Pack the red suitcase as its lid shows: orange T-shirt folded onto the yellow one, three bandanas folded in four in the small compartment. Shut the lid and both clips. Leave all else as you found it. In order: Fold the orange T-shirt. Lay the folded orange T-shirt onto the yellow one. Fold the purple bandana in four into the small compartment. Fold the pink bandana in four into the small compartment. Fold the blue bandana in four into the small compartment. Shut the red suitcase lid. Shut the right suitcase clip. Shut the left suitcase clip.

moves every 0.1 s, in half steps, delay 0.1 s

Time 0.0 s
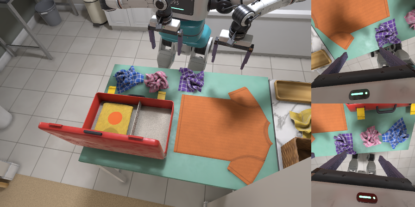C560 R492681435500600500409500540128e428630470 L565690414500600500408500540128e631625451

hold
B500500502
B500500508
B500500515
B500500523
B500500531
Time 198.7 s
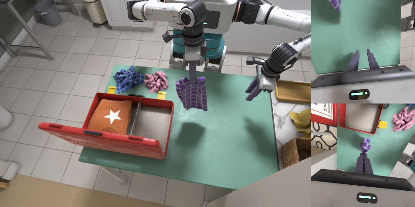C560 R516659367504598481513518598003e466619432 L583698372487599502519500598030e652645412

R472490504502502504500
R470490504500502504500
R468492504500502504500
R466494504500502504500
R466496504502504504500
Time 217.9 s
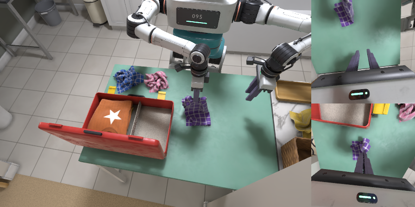C560 R524705374500599485518515597003e462635426 L583698372487599502519500598030e652645412

R506538536506500500500
R506538538
R506536538504500500500
R506532536506500502500
R506528536506500502500
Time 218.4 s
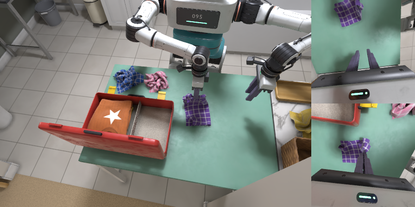C560 R526716384500599489518511598003e460639426 L583698372487599502519500598030e652645412

R508526538504500500500
R508524540504500500500
R508522540506500500500
R508520540506500500500
R506518540
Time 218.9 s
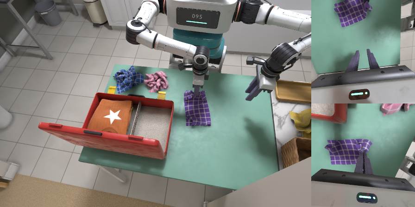C560 R528723394499600494518506598003e460642425 L583698372487599502519500598030e652645412

R507516542504502498500
R509514542506500498500
R508512540506500500500
R508512540
R508512540504500500500
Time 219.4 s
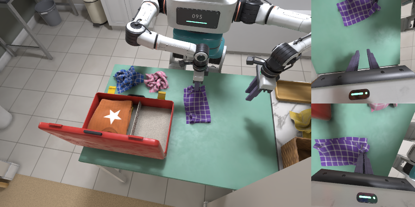C560 R530727405500600498518502598003e459644425 L583698372487599502519500598030e652645412

R508508538
R505504524504500500500
hold
hold
hold
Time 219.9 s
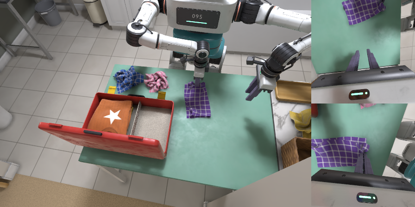C560 R532729413500600500518500598003e460644425 L583698372487599502519500598030e652645412

R500506500
R500512500
R500514500500494498500
R500512500498488498500
R498508500498490500500
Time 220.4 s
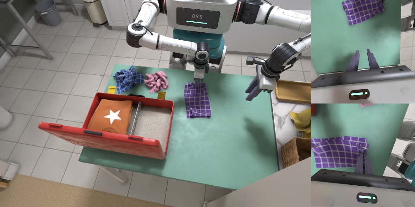C560 R532731413500600500517500599003e460646425 L583698372487599502519500598030e652645412

R498506500500496500510
R500504500500498500509
hold
R500500500
R500500500500500500506
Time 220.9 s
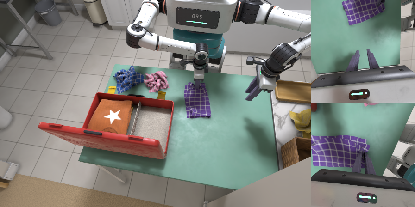C560 R532732413501600499512501599013e459646425 L583698372487599502519500598030e652645412

R500500502
R500500506500500500514
R500500508
R500500508500500500513
R500500508
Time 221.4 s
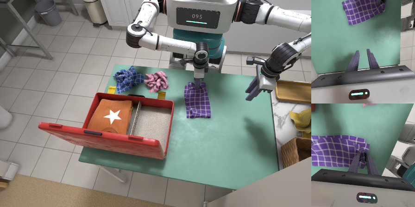C560 R532732414501600499512501599034e459646425 L583698372487599502519500598030e652645412

R500500508502502500507
R502500508
R502500508500500500507
R500500508
R500500508500500500506
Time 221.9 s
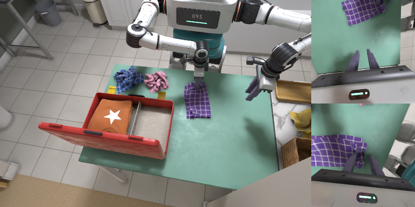C560 R532732416501600500512500599048e459646425 L583698372487599502519500598030e652645412

R500500508
R500500508
R500500508
R500500508
hold
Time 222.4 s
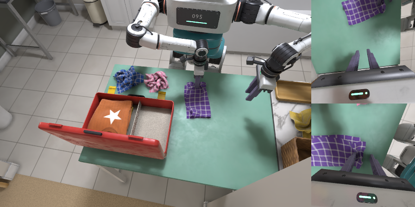C560 R532732418501600500512500599054e459646425 L583698372487599502519500598030e652645412

R500498502
R500486500e502484502
R500472500
R500466500500498500500
R500466498
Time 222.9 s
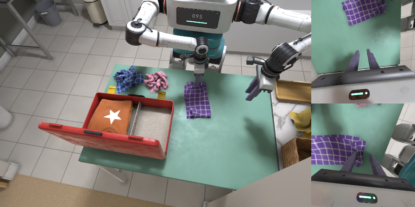C560 R532728419501600500512500599054e459643425 L583698372487599502519500598030e652645412

R499468490500498500500
R501472482500496500500
R500474472500494500500
R500476462
R499480454500496500500
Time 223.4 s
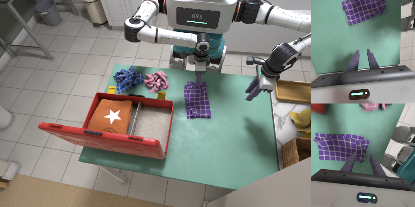C560 R532720414501600500508500600054e459639426 L583698372487599502519500598030e652645412

R499484452
R499490452500496500500
R499494456
R500498472
R499500490498498500500
